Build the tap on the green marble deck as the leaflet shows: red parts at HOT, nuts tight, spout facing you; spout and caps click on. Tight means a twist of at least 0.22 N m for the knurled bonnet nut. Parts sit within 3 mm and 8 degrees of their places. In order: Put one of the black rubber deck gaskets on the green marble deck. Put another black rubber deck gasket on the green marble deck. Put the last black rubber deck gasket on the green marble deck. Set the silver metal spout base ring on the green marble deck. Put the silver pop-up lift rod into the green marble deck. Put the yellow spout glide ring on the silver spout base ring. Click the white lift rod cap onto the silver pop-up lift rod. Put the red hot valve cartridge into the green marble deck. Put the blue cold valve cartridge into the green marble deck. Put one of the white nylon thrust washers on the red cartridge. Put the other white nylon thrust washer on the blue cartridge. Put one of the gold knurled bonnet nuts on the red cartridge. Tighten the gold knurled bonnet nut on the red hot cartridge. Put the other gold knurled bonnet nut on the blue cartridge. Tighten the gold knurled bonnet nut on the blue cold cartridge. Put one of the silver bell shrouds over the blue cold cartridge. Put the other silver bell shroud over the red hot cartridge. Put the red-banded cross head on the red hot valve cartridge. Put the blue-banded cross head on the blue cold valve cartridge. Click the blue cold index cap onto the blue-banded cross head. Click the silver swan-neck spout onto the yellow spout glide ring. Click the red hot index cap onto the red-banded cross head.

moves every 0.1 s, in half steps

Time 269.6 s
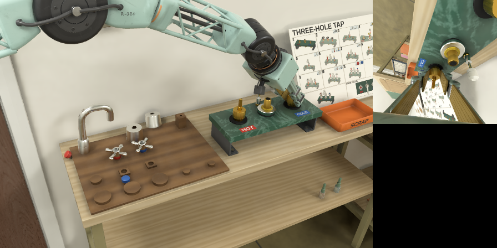C535 R583653505552573543435502576038e447548408

R496502502503524502500
R498500503502522504500
R498500503502520504500
R498502503503520502500
R498502503504524500500
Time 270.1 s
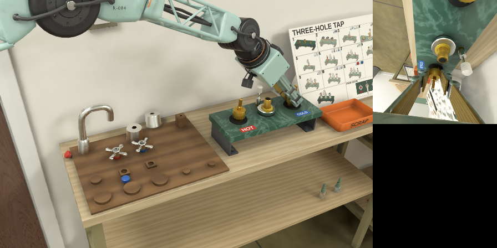C535 R583653506561573530454502589038e442548415

R498500503504518500500
R499500502502508504500
hold
hold
R500502500502518497500
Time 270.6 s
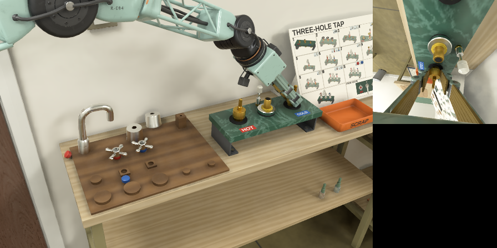C535 R583653506563573528459501591038e441549417

R498502503501530503500
R498500503501522505500
hold
R500502500504500498500
hold
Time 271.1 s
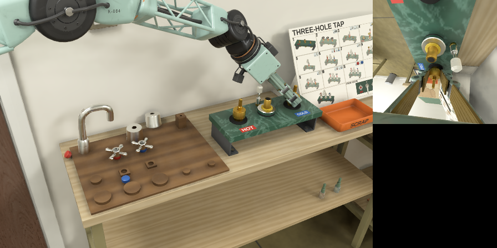C535 R582653506566573519472500596038e438553421

hold
R501502503500516500500
R500502504499530497500
R500502504500522500500
hold
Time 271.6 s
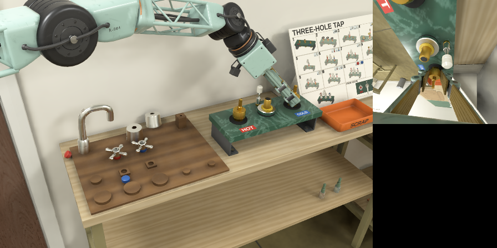C535 R582653507568573509486501599038e436568426

hold
R502500501501500503500
hold
hold
hold
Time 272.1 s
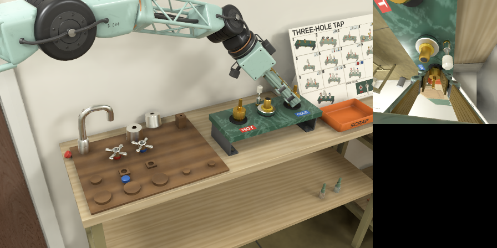C535 R582653507568573509487500599038e436564426

hold
R502500501499498502510
hold
hold
hold
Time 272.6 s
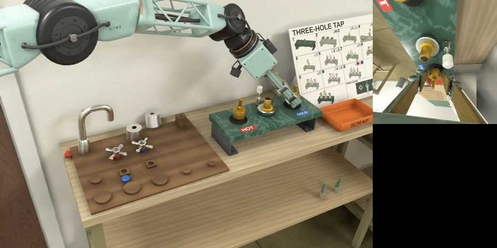C535 R582653507567574509486500599048e437567425

R500500500
hold
R497498501
R492494498
R483482497500498500517
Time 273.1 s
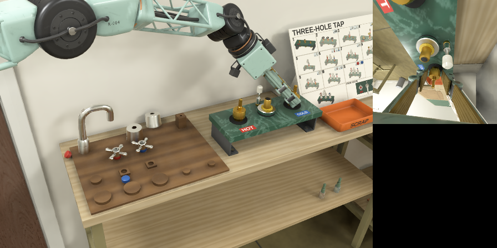C535 R581652507567573510486500599048e436563425

R473466498500492500500
R463454497500484504500
R453448493499476506500
R448446493498472508500
R443454494498468511500
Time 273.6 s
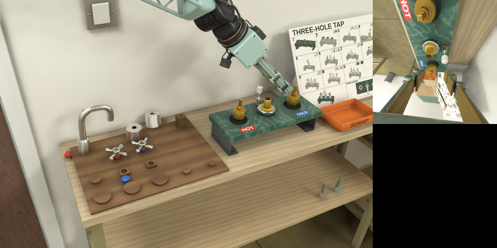C535 R570640506564573522467501594065e433531421

R441466493497466512500
R444476493497468510500
R445482495497470510500
R447492495497472510500
R449498496497474510500
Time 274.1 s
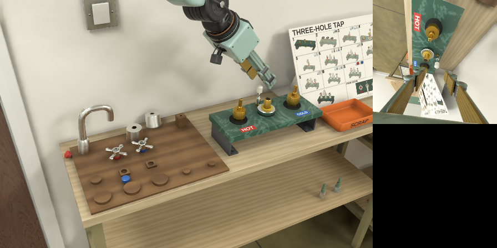C535 R555635505553577536443501582065e430510414

R449500496497474510500
R448500497498474508500
R448500497498474508500
R446500501498474508500
R442500501496470507500
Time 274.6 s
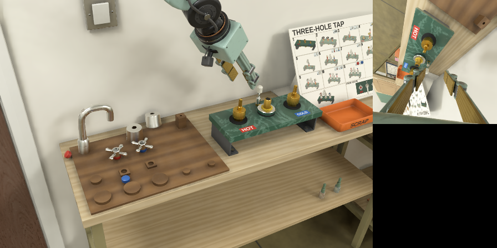C535 R541635503541580544426501567065e428500409

R436500499496468507500
R427500499496464507500
R419502496496460507500
R411510497496456507500
R409516497495452509500
